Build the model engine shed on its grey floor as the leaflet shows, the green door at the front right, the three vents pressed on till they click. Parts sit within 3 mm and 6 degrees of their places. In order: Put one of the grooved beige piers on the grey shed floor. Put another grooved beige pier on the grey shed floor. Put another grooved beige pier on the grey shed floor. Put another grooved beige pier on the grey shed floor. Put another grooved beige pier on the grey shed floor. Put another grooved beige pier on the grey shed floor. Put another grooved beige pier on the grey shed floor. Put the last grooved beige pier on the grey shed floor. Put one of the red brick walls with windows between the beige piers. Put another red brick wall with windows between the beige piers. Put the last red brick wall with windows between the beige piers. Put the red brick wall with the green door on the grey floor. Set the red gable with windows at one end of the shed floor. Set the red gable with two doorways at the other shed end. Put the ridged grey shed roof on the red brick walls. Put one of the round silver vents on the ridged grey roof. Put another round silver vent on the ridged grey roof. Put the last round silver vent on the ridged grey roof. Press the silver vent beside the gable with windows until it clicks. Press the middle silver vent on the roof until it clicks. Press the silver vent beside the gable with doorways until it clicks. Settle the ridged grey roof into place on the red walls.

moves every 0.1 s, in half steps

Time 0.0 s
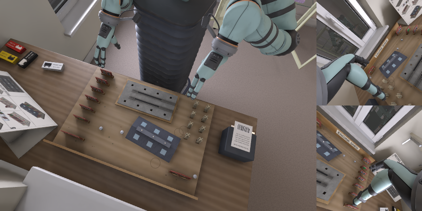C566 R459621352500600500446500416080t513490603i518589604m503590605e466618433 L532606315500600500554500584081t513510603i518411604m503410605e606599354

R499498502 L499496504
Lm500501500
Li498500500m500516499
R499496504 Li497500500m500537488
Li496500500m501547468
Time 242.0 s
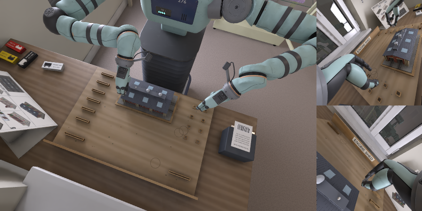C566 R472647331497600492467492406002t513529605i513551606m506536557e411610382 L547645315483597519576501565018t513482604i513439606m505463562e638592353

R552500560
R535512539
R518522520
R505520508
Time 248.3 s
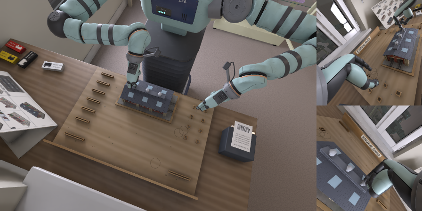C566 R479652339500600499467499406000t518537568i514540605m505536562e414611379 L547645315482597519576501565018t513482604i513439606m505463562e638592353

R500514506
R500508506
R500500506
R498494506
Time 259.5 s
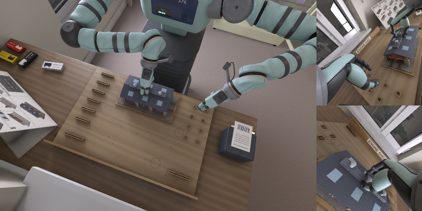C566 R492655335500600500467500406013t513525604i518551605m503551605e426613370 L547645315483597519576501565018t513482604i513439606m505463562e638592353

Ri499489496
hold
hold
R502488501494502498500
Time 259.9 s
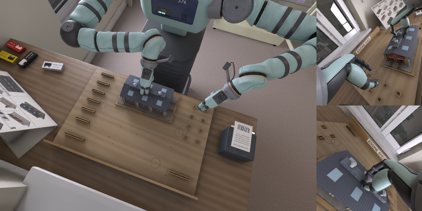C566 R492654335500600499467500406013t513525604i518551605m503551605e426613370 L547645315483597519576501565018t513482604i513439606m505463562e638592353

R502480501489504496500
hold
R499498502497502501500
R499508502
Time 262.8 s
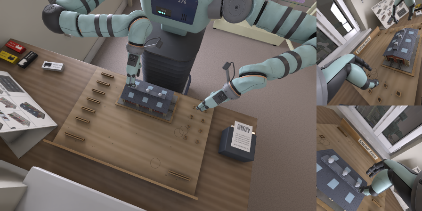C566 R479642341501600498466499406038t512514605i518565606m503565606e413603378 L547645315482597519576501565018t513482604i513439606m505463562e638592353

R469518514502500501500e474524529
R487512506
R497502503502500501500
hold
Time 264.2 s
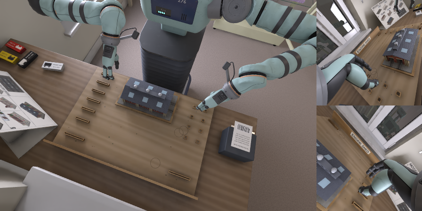C566 R458636346500600500467500406039t512514605i518565606m503565606e398601398 L547645315483597519576501565018t513482604i513439606m505463562e638592353

R470482506
hold
hold
hold
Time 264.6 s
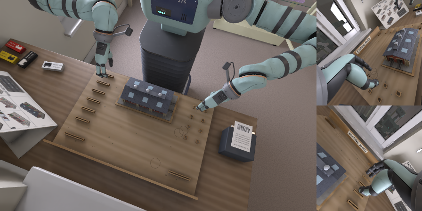C566 R454634346500600500467500406039t512514605i518565606m503565606e396601402 L547645315483597519576501565018t513482604i513439606m505463562e638592353

hold
hold
R501498503
hold
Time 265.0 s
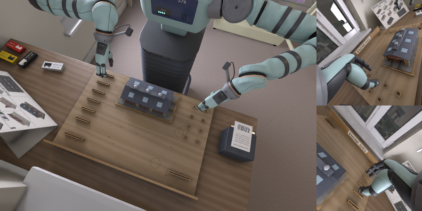C566 R454634346500600500467500406039t512514605i518565606m503565606e396601402 L547645315483597519576501565018t513482604i513439606m505463562e638592353

hold
hold
hold
hold
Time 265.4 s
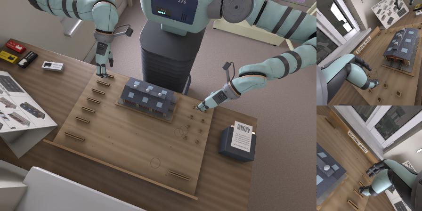C566 R454634346500600500467500406039t512514605i518565606m503565606e396601402 L547645315483597519576501565018t513482604i513439606m505463562e638592353

done
